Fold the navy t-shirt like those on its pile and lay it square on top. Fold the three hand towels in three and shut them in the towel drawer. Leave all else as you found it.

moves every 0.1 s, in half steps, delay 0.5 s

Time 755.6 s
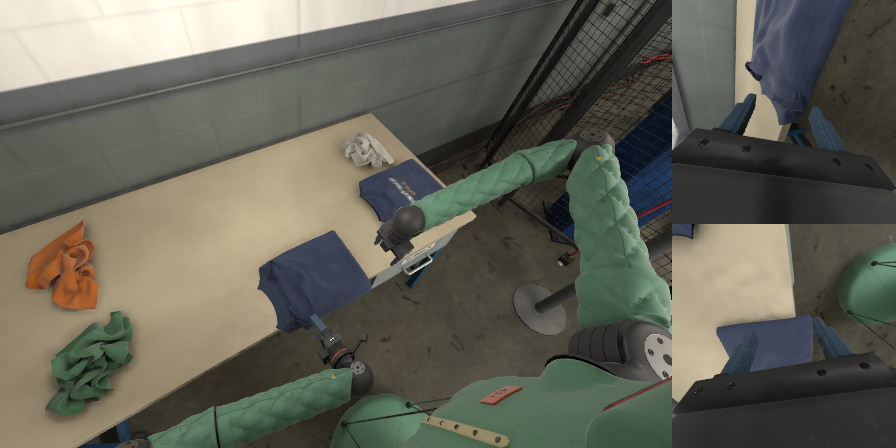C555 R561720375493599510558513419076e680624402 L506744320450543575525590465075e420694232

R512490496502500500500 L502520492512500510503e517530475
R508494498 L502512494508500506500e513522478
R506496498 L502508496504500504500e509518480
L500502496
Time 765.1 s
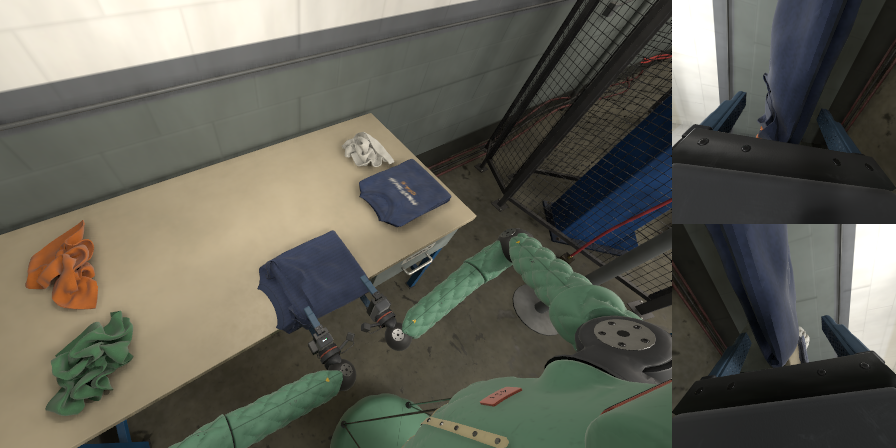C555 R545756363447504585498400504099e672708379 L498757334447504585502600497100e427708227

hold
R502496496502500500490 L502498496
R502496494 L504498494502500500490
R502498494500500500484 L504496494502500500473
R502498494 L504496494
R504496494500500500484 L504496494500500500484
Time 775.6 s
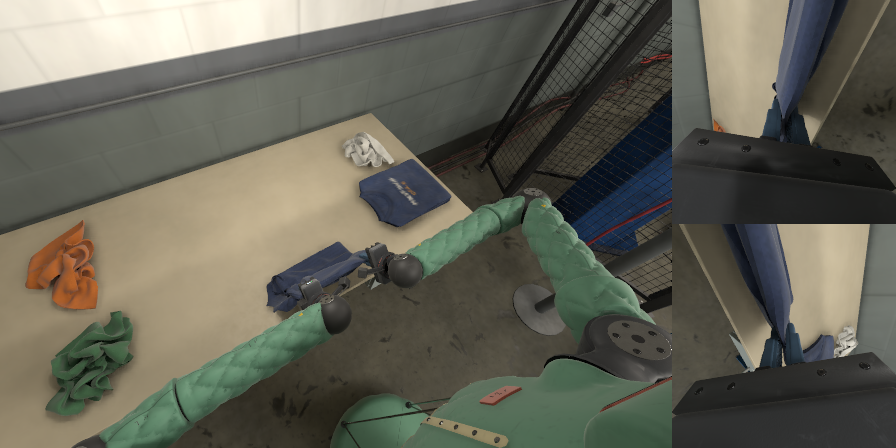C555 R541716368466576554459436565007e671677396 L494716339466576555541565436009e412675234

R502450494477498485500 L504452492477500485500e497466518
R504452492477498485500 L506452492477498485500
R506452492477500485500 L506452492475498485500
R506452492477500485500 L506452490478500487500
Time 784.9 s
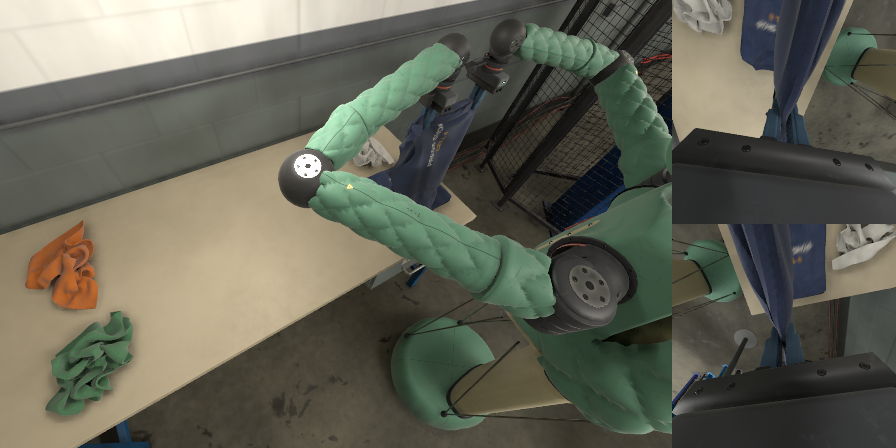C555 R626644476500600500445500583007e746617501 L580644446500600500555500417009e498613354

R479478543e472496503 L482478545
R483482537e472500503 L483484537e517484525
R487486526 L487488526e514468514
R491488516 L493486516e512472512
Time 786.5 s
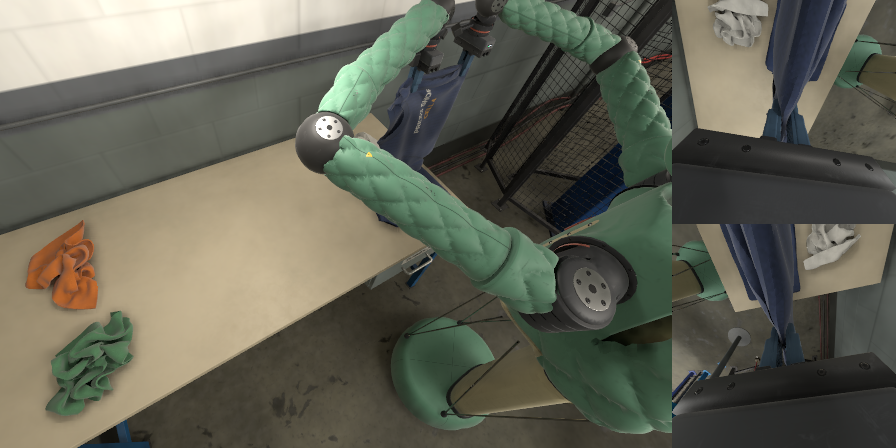C555 R617632500500600500445500583007e740608501 L571632470500600500555500417009e505601364

hold
hold
hold
hold
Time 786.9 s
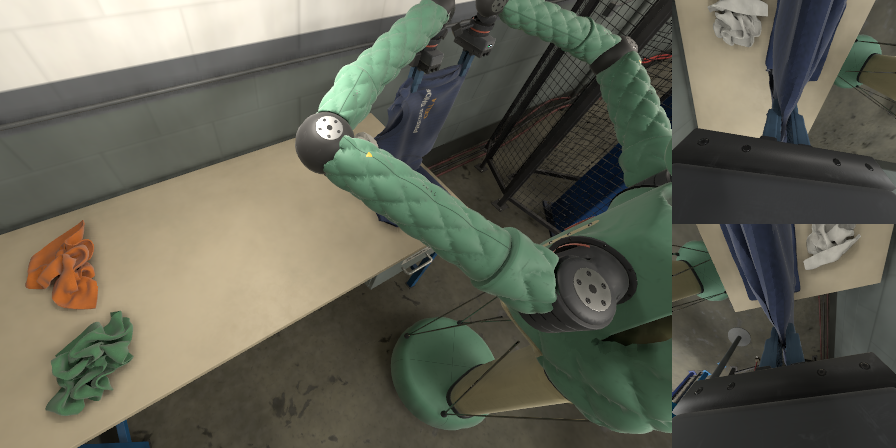C555 R617632500500600500445500583007e740608501 L571632470500600500555500417009e505601364

hold
hold
hold
hold
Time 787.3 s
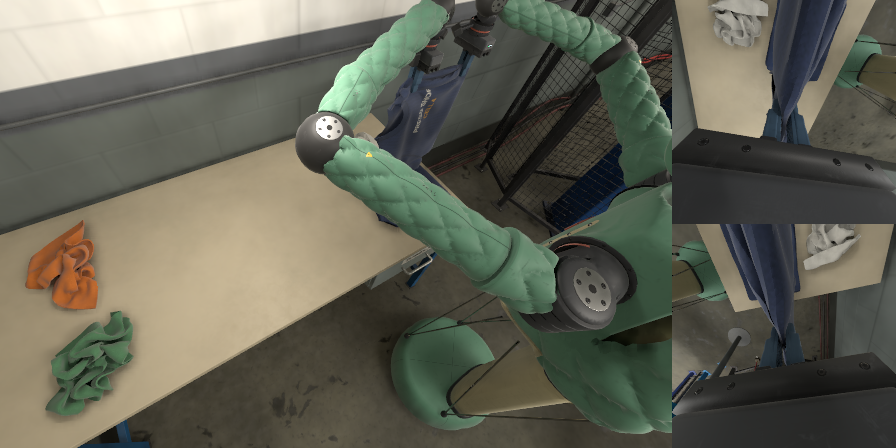C555 R617632500500600500445500583007e740608501 L571632470500600500555500417009e505601364

hold
hold
hold
hold
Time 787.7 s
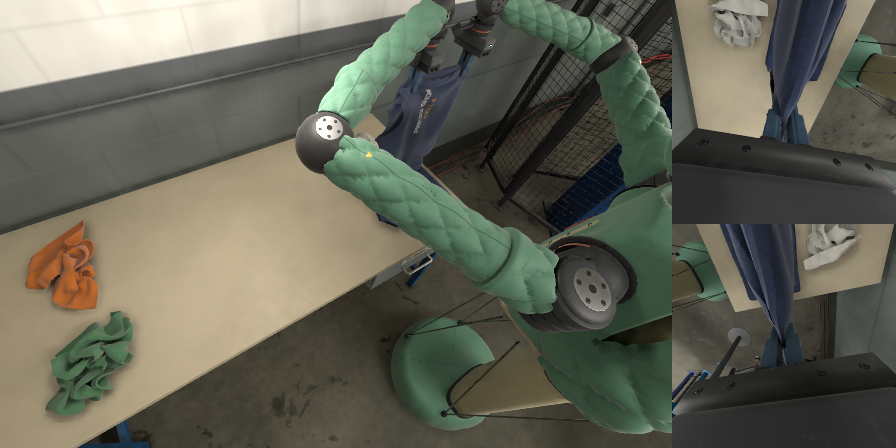C555 R617632500500600500445500583007e740608501 L571632470500600500555500417009e505601364

hold
hold
hold
R500498496 L500500496
R500502496 L500504496
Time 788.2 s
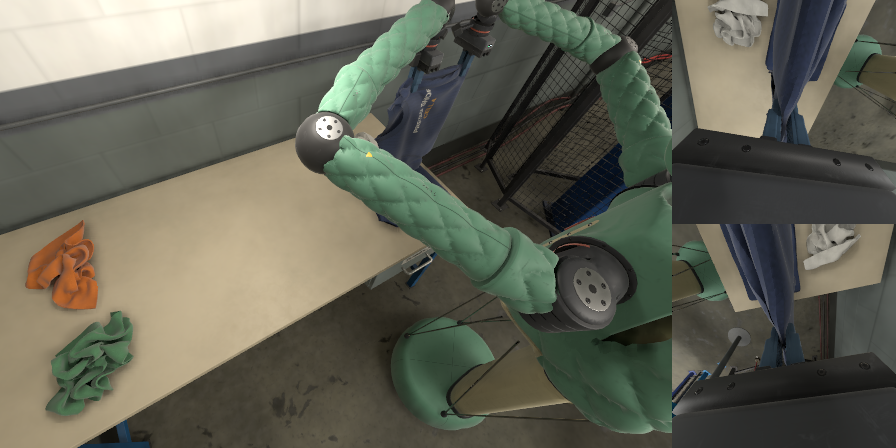C555 R617632500500600500445500583007e740608501 L571632470500600500555500417009e505601364

R500508496 L498508494
R498514496 L498514494
R498518494 L500520494
R500524494 L500526494500498500500
R502530494 L502530494
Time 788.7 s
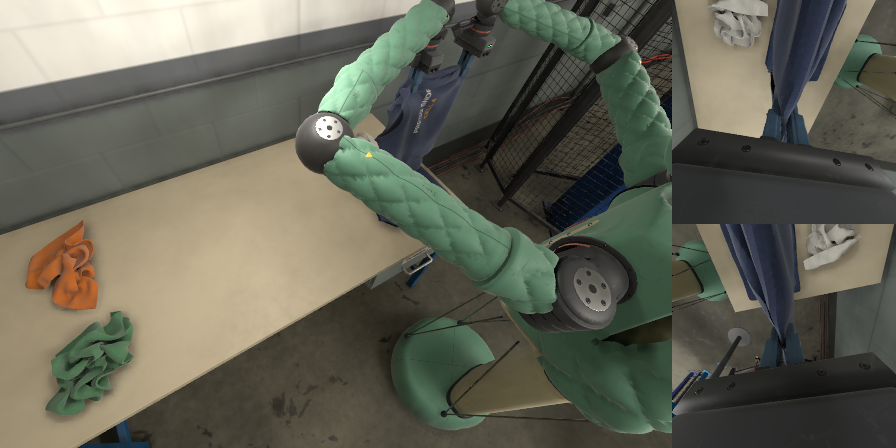C555 R617632500500600500445500583007e740608501 L571633470500600500555500417009e505601364

R502534492500498502500 L504536492
R504536490 L506538490
R508536488500500500500e500518502 L508538486
R509538484 L509538482500500500500e496520500
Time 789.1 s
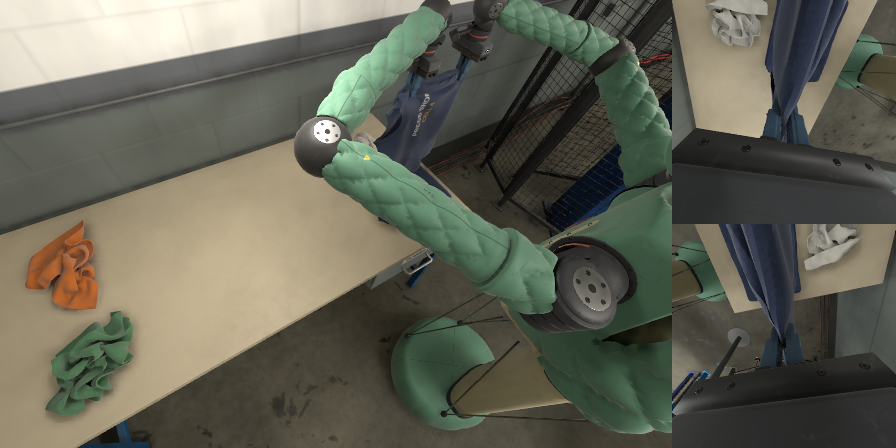C555 R617636500500600500445500583007e740609501 L570637470500600500555500417009e505603364

R511538480 L509540478
R511538476500500500500 L511536478502500500500
R513538474 L515540473
R517538471502500502500 L517540471
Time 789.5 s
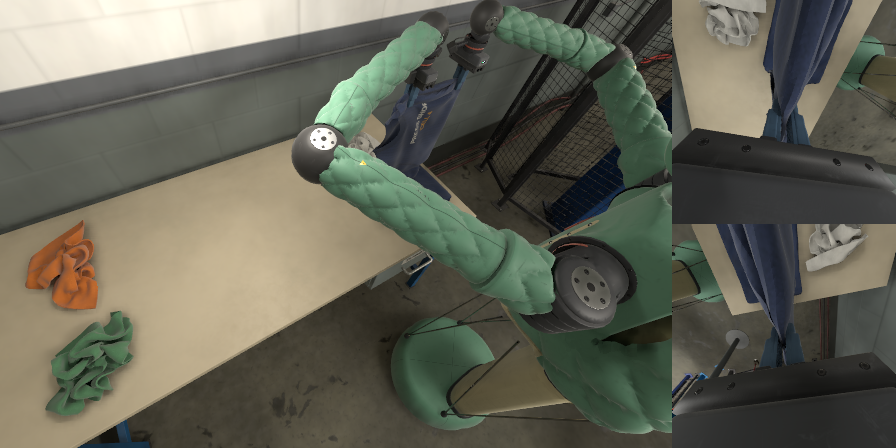C555 R617645499499600500444499583007e742614502 L571645469500600500556500417009e504607364

R519538469 L519538469500500500500
R521538465 L521538465
R523538463 L523536463502500500500
R525538461500500500500 L523538461e494520492
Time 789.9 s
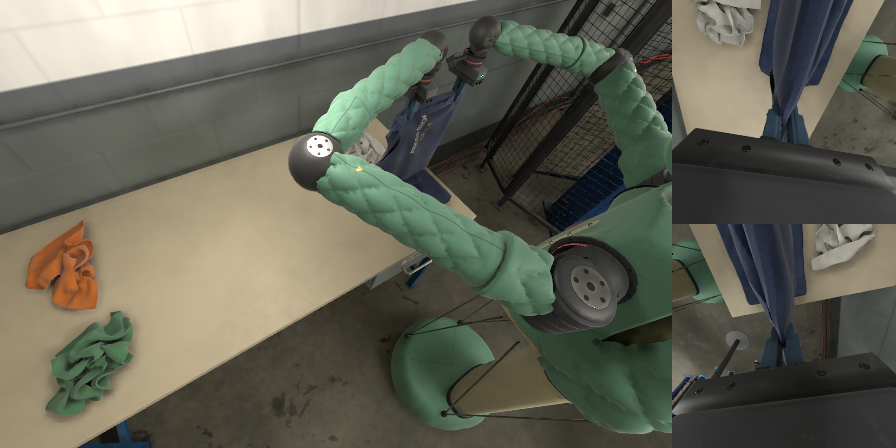C555 R620654495499600501444499583007e745617502 L574654465499600501556502417009e502611362

R525538457 L525538457500500500500
R526536455 L528536455
R530538453500500500500e518520497 L530538453500500500500
R532538449e518516495 L530538449
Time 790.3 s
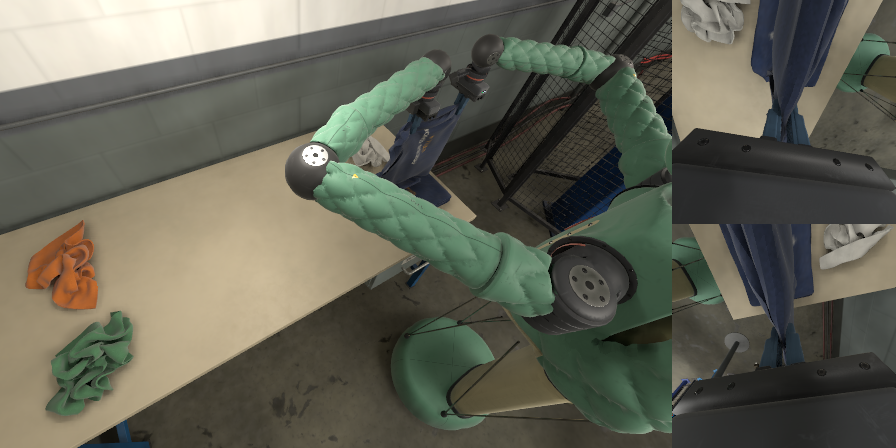C555 R624663489498600502444497583007e749621501 L578663459499600502556502417009e500615359

R532536447 L532536447500500500500e494526492
R534536445500500500500 L534538445500500500500
R532530445 L534530447
R532534447 L532534447500500500500
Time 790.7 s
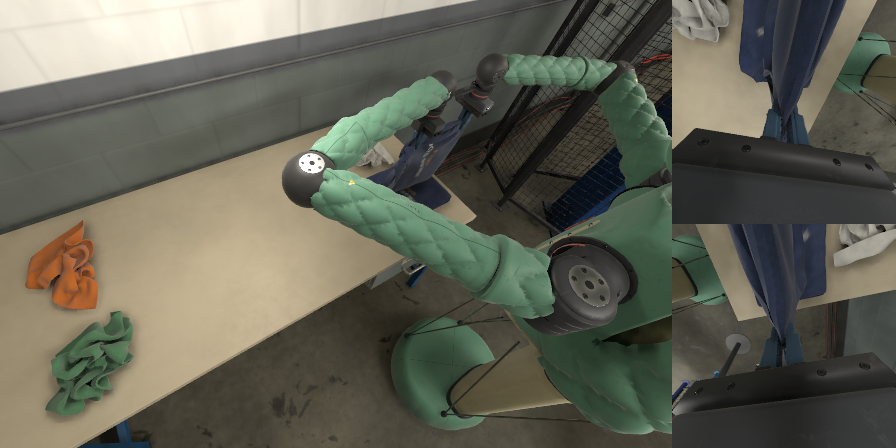C555 R630672480498600502444497583007e754626500 L584672450498600503556503417009e499619357

R528526455500500500500 L528526455
R523520461 L523520461500500500500
R519516467 L519514469
R513510478 L513510478500500500500
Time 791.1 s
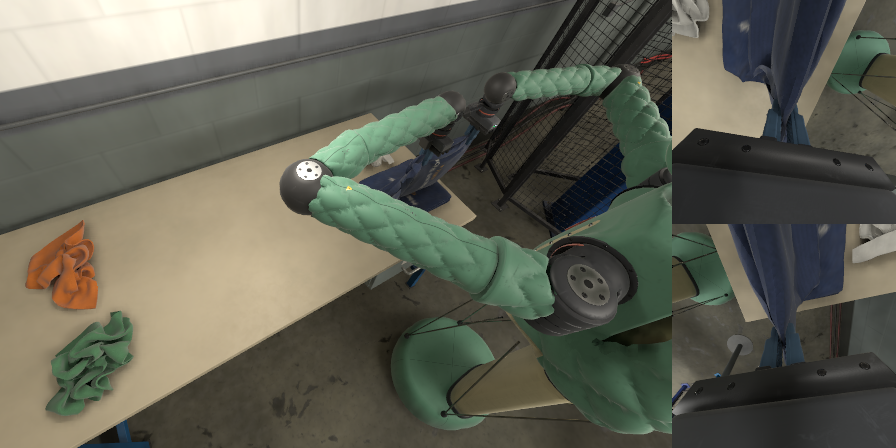C555 R637680469497600504444495583007e760627499 L591680439498600503556504417009e497622355

R508506486 L508506486
hold
hold
R500496496 L500498496
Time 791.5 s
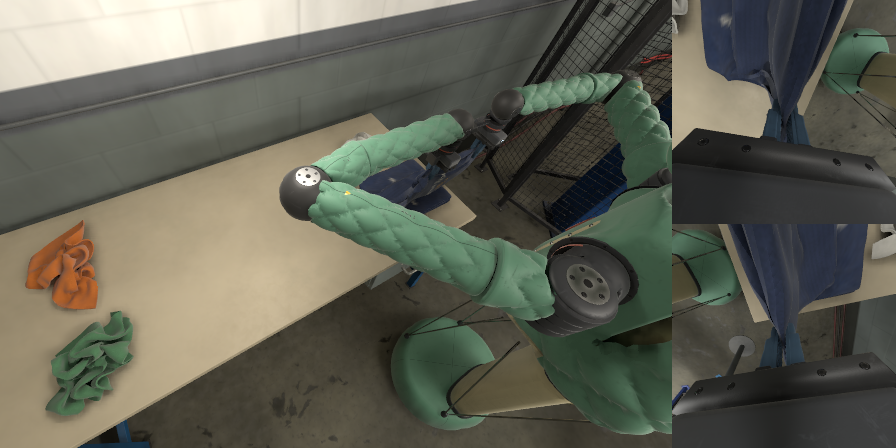C555 R643686461496600504444495583007e764631498 L596686431497600504556505417009e497626354

hold
hold
L500496496
hold
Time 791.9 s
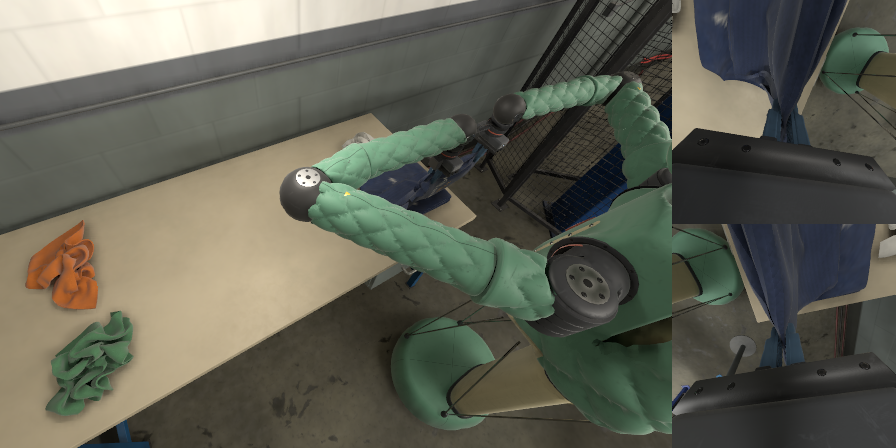C555 R644687459497600504444495583007e765633498 L598687429497600504556505417009e497627354

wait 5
R500494496500500498500 L502494496
R502490494498500498500 L502490494498500498500
R504482492496500496500 L502482492494500496500e500490500
R504476490494500494500 L504476490492500494500e500492500
R504470488490500492500 L506472490492500494500e500492500
R506470486490500492500 L506470488490500492500
R506470486490500492500 L506470488488500492500
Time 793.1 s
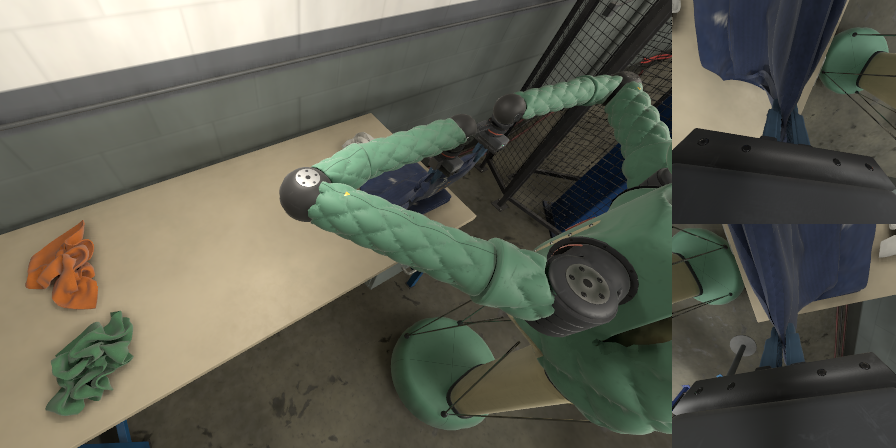C555 R644687458497600504444495583007e764632498 L598687429497600504556505417009e497627354

R506468488490500492500 L506468488490500492500
R506472488490500492500 L506472488490500492500
R504474488492500492500e486488504 L506474490492500494500
R502480492494500494500 L504480492494500496500
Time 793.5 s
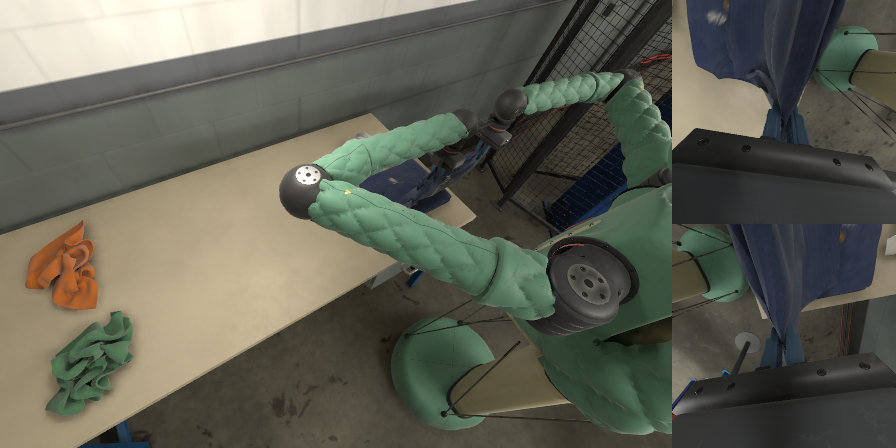C555 R645683457500600499444501583007e764631498 L599683427500600499556499417009e497625354

R502488494 L502488494496500496500
R502496494498500498500
L500496496
L500496496
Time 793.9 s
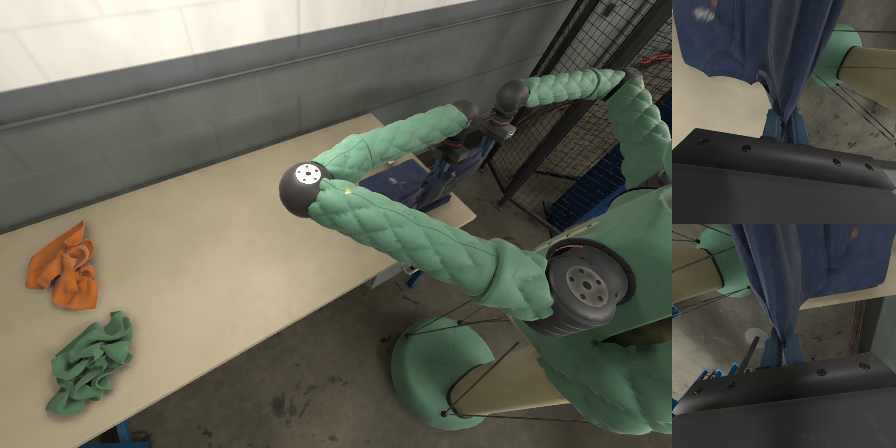C555 R647677455505600492445510583007e763629498 L600677425506599492555490417009e497623354

hold
hold
hold
R500496498
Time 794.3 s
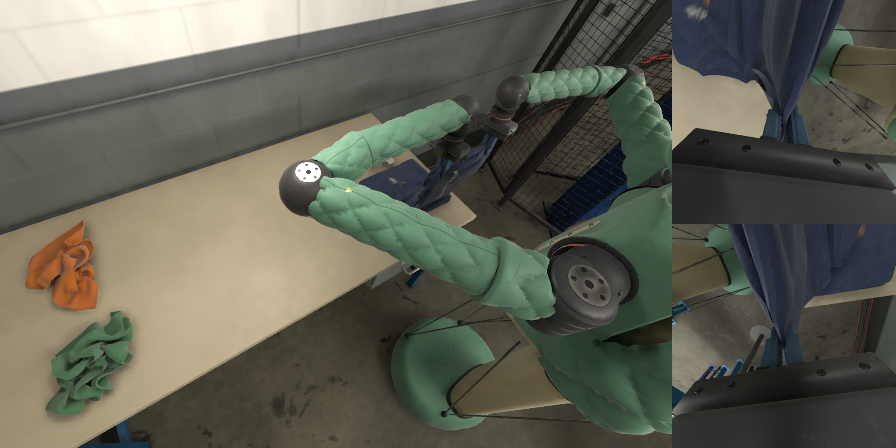C555 R647675454508599489445513582007e762627498 L601675425508599489555486418009e497622354

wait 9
R500500496 L500500496
R502504494 L502504494
R502510494 L502510494
R502514492 L502514494
R502522492 L502520492
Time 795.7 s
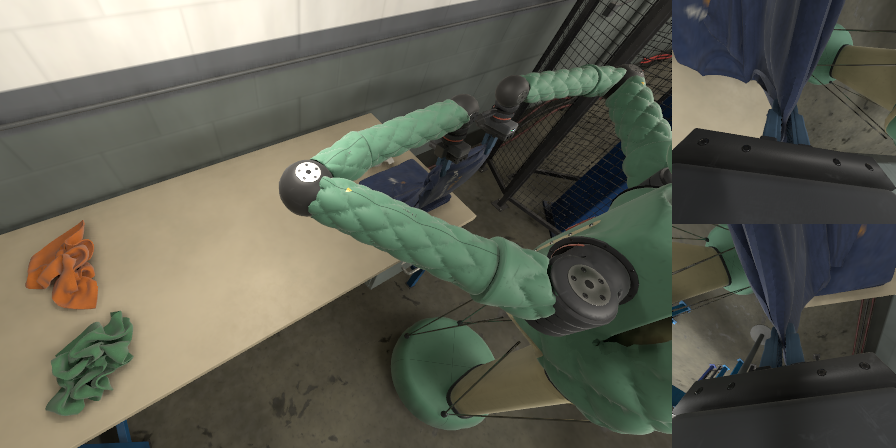C555 R647675454508599489445514582007e762627498 L601675425508599489555486418009e497622354

R504528492 L504528492
R502534494 L504534494
R502538496 L502538494
R500540496498500500500 L500540494498500500500
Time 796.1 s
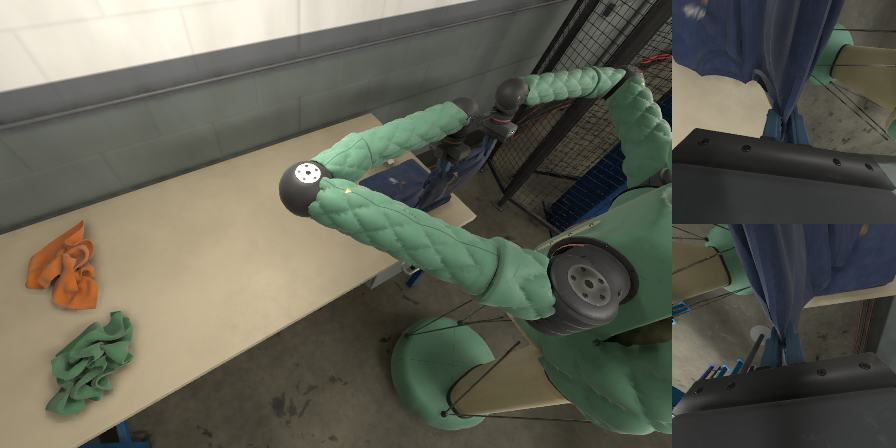C555 R647677454508599489445514582007e762628498 L601677424508599489555486418009e497623354

R500540498 L500540496
R496540500496500498500e492520502 L496540502496500498500
R492540506494500496500 L494540506494500496500
R490538510494500494500 L488540512494500494500
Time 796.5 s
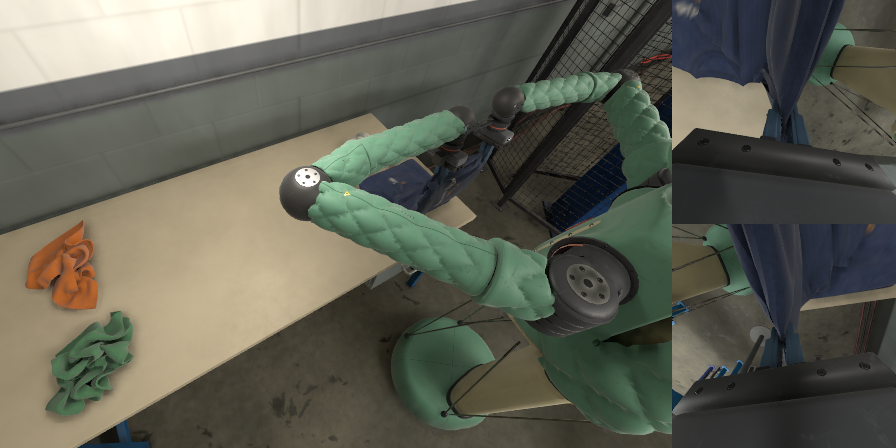C555 R648684453508599489445514582007e763631498 L602684423508599489555486418009e497627354

R488538514494500494500 L487538516494500494500
R485536519492500494500 L485538519494500494500
R483536521490500494500 L485534521492500494500e506520512
R481534525490500492500e472520507 L481534525490500492500e506522512
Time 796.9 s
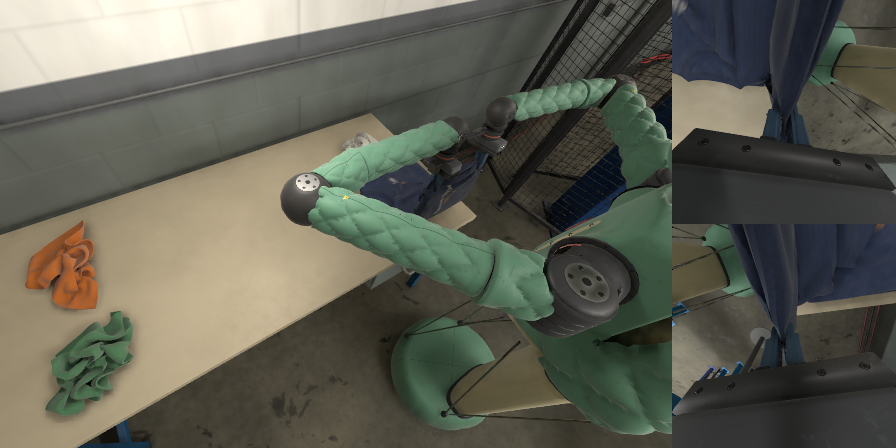C555 R647693454509599487445516582007e763636498 L601693424509599486555484418009e497632355

R477532533490500492500e464518507 L477534531488500492500
R473534539488500492500e460518507 L471534537488500492500
R471536539488500492500 L469534541488500492500
R469532543488500492500 L469534543488500490500
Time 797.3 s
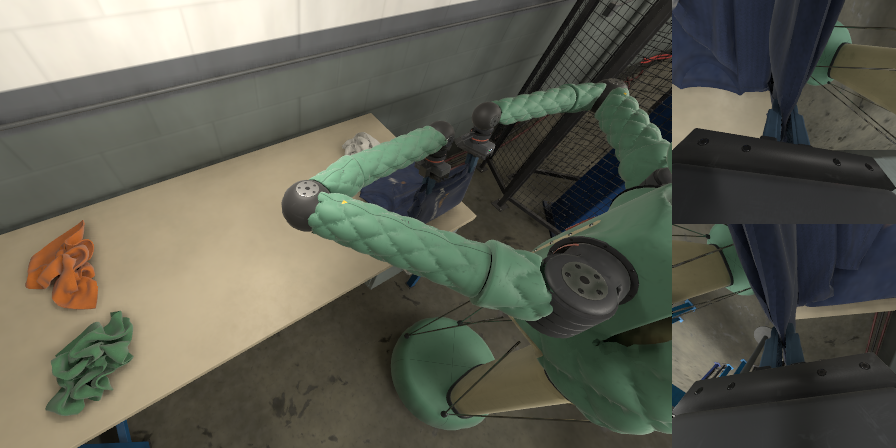C555 R645702458513597481446523581007e760640499 L598702428513597481554477419009e497638355

R469530543488500492500 L469532543490500490500
R467530543490500492500 L469530543490500492500
R469530541490500490500 L469530541488500492500
R471528539490500492500 L471528539490500492500
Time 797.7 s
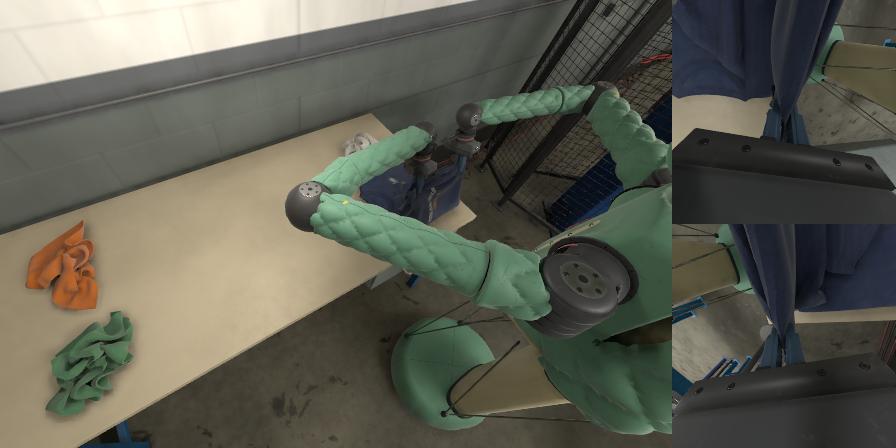C555 R640709464517595474447531579007e754644500 L594709435517595474553469421009e499642358

R471528539490500492500e444520504 L471530539490500492500e523522537
R471528539490500492500e440516504 L473528539490500494500
R473526537490500492500 L473526539490500494500
R475526537490500492500 L473526535490500492500
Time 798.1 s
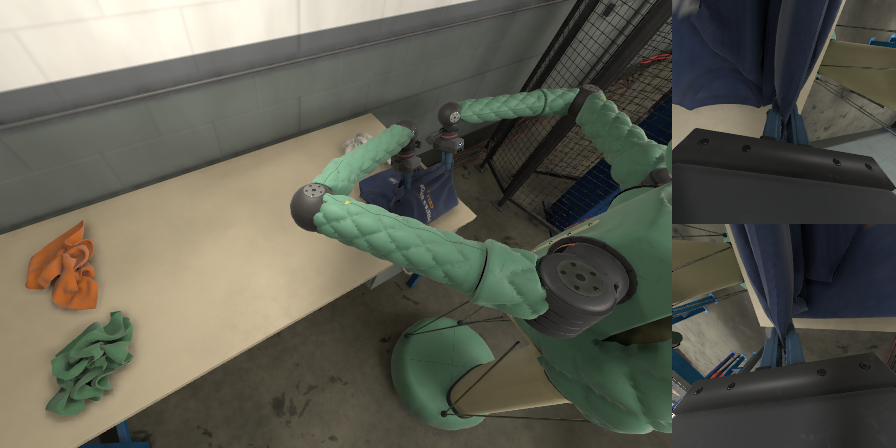C555 R633717476524590465450543575007e746648501 L586717446524590464550457425009e501649362

R475524533490500494500 L475522533490500492500
R479520531492500494500 L479520529492500494500
R481514525494500494500 L483516527494500496500
R485510519496500496500 L485512521494500496500
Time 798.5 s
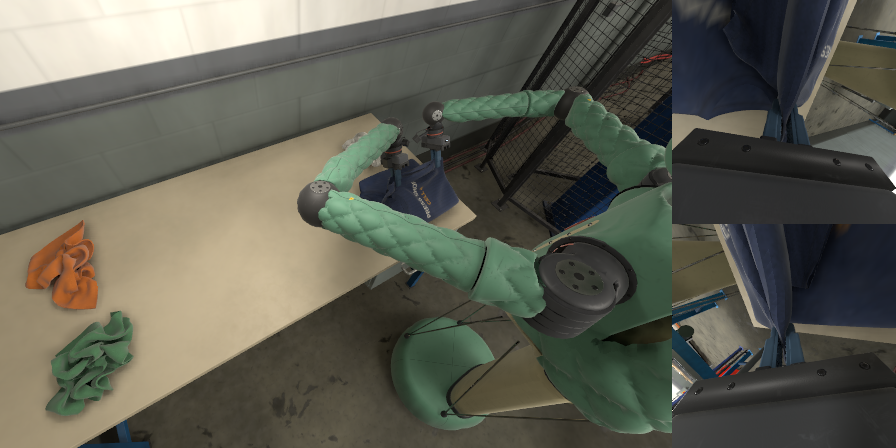C555 R627724485529586457452552571007e736652502 L580724455528586457548449429009e505652368

R488508514496500496500 L488508514
R492506510 L492504508498500498500
R496502504 L494500504
R498498500 L498498500498500500500
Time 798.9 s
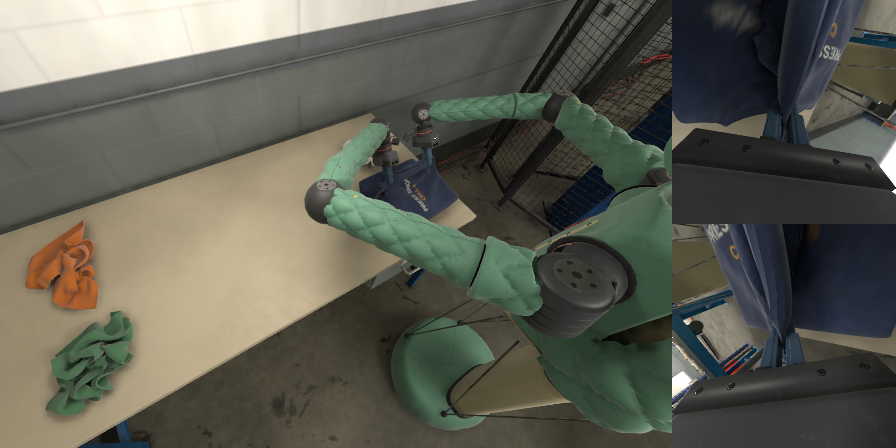C555 R622730492533581451455559567007e728656502 L575730462533581451545441432009e510657374

L500498498
hold
hold
hold
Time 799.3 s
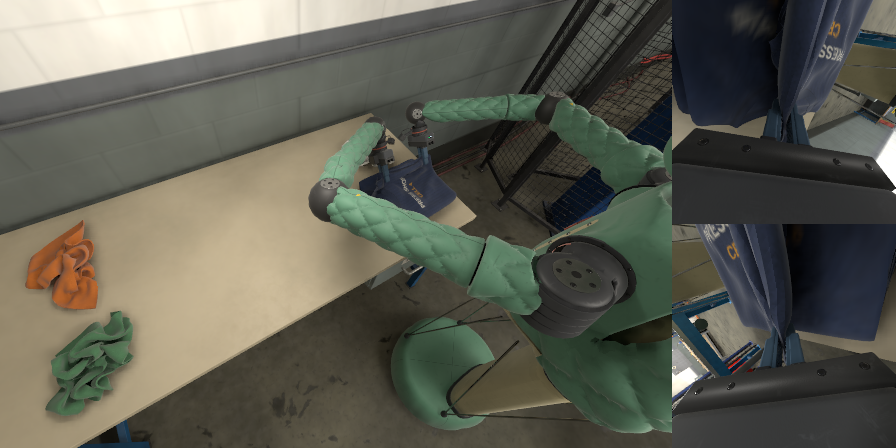C555 R619732496534579449456561566007e723658502 L573732466534579449544439434009e512659377

hold
hold
R500496498
hold
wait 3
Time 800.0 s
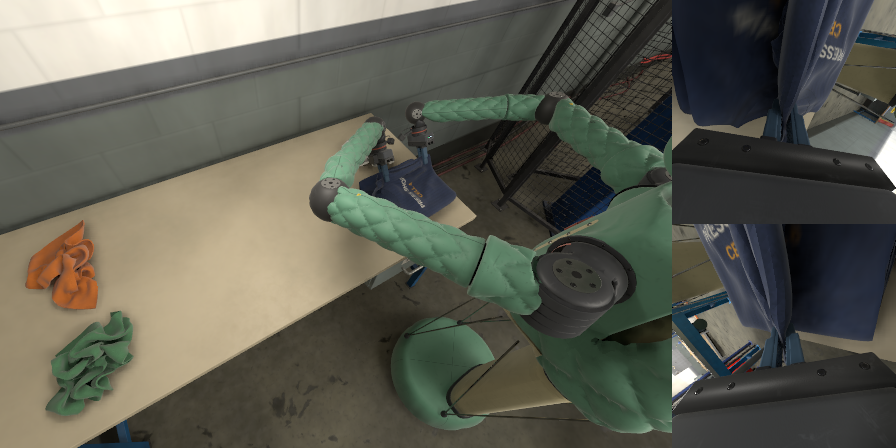C555 R619732496534579449456561566007e722658502 L573732466534579449544439434009e513659377

R498496500498500498500 L498496500498500498500e513502516
R494498504496500498500 L496498504
R490500512494500496500 L492500512496500496500
R489502518494500496500 L489502518494500494500
R485504523492500494500 L485504525492500494500
R485506523490500492500e438508494 L483508525490500494500
R483510523492500494500e436500494 L483510525490500492500
R483510525492500494500e430490494 L481512525492500494500
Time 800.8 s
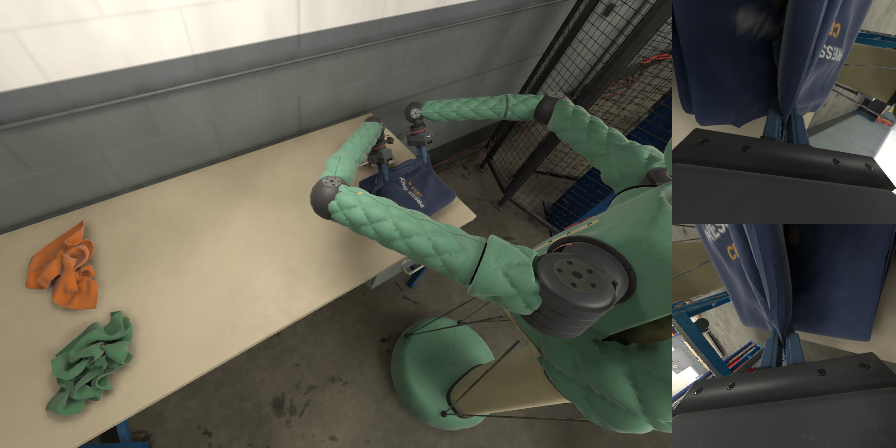C555 R618732497535578448457563565007e721658501 L572732467534578448543438435009e513658378

R483514523492500494500e430502490 L483514523494500494500
R485516521494500496500 L485518521494500496500
R489518516496500496500 L487518516494500496500
R488518514496500496500 L490518514
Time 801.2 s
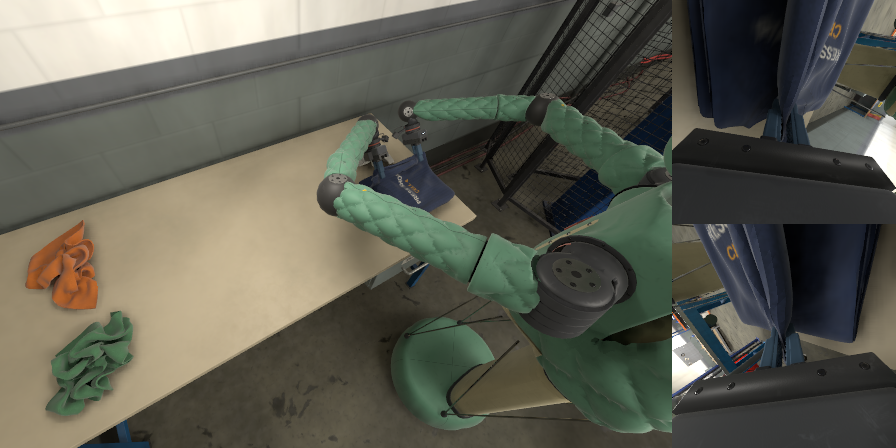C555 R615734502538573443460569561007e714659501 L569734473538573443540432439009e517661383

R492512508 L494512508496500498500
R496508502 L496506504
R500502500500498498500
R500498498
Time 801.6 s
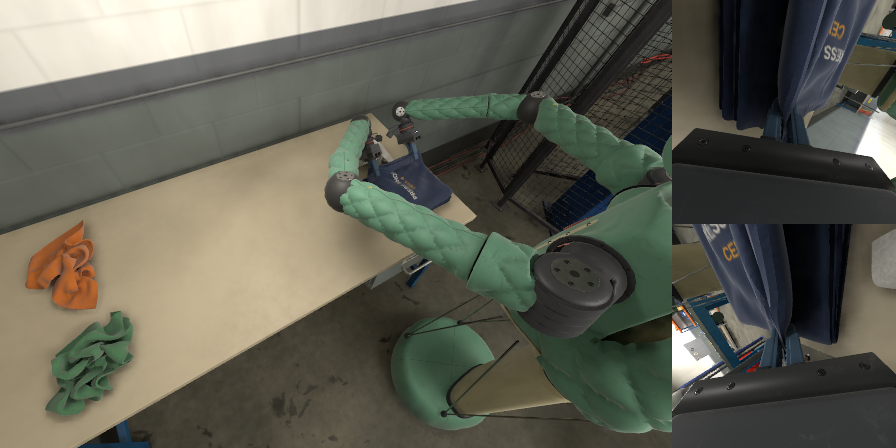C555 R612738508540569439462573557007e705658500 L565738478541569440538427443009e523664389

R498496498500500500500 L500498496
R500496498
hold
hold
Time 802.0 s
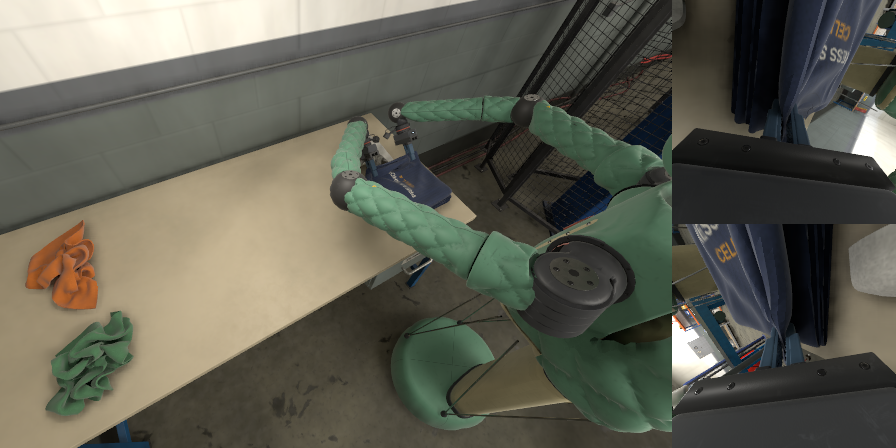C555 R610741510541567438463574556007e700661499 L564741481541567438537425444009e527667393

R500496498500500500523 L500496498500500500521
hold
hold
hold
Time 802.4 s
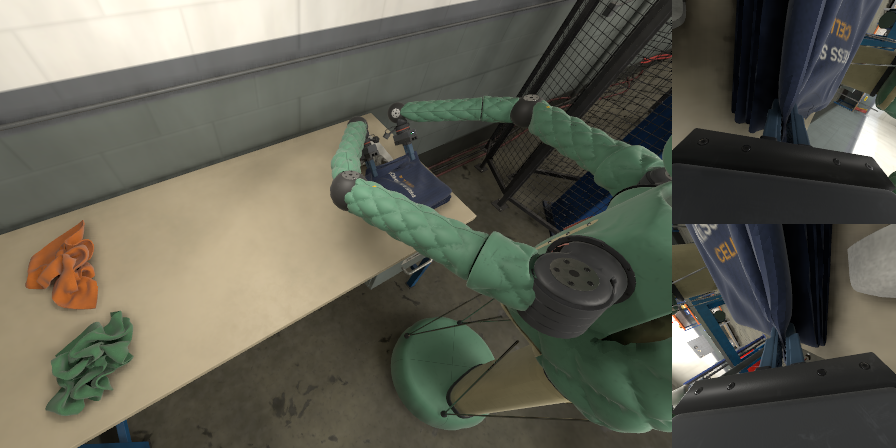C555 R610741510541567438463574556007e700661499 L564741480541567438537426444009e527667393

R500498496
hold
hold
hold
hold
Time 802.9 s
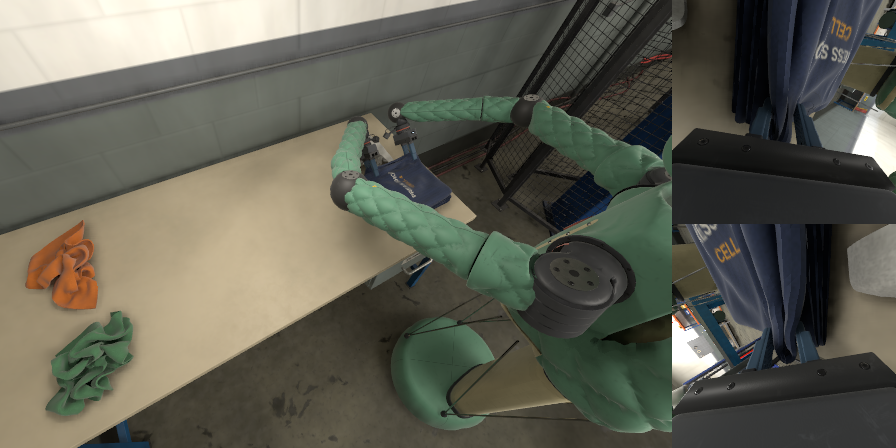C555 R610741510541567438463574556030e700661499 L564741481541567438537426444030e527667393

R498496500 L498498500
R496496504 L494498504502500500500
R490494512502500500500 L490496510
R487494518 L487492516502500502500e535498535
R481490525504500502500 L483490525504500504500e539494541
R481486529506500504500 L479486527506500504500e539496543
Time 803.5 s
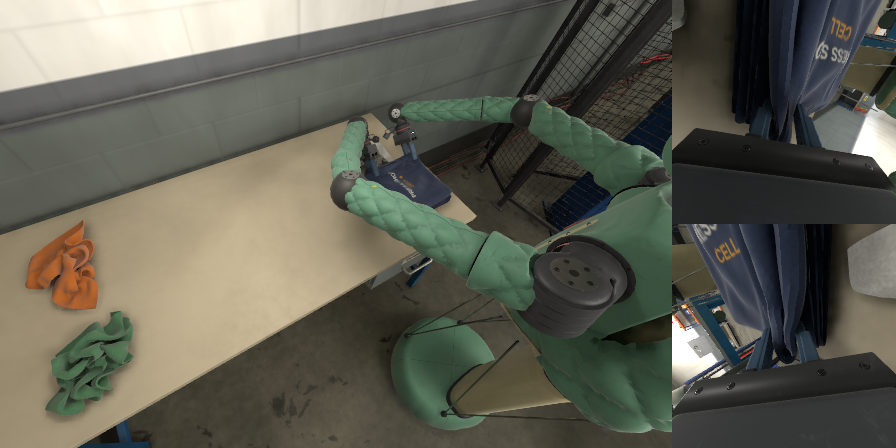C555 R610741510541567438463574556030e700661499 L564741481541567438537425444030e527667393

R481478527506500504500 L481482525506500504500e537496537
R485474523506500504500 L483474523506500504500
R490468512512500508500 L488468512512500508500
R498462504518500511500 L492464500518500513500
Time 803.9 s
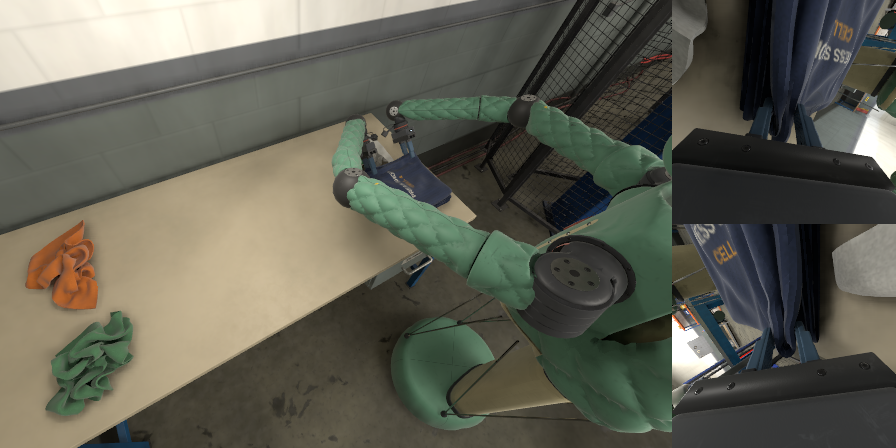C555 R608741514541567438463574556030e697661498 L562740484541568439537426444030e529666395

R504450500525500515500e526464513 L492452492525500517500
R506442496527500517500e540458513 L490442488527500517500
R506434498529500519500e544456512 L484432487529500517500
R508434496527500519500e542462511 L481434485527500517500
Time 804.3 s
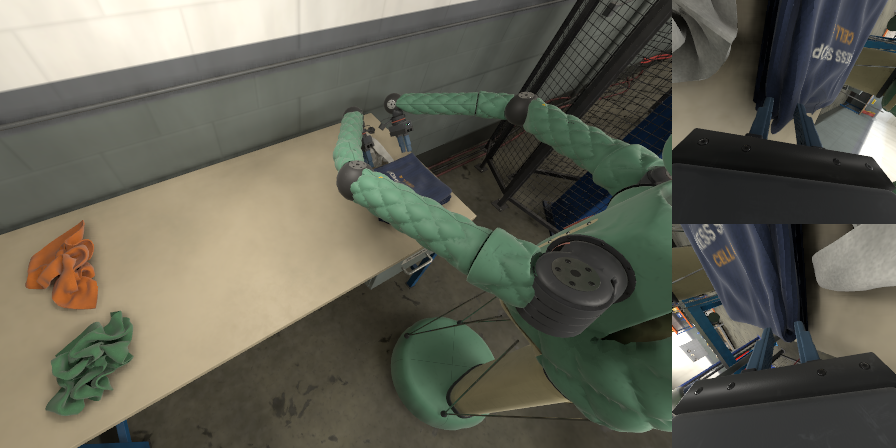C555 R604737520539571442461570560030e693658498 L558737490539572442540430440030e532662398

R510436494525500517500e544466506 L479440483525500517500
R512440490525500517500e540468507 L481444481525500515496
R519442479523500515500 L487450466525500515500e464468455
R529442467523500515500 L492452448523500515494
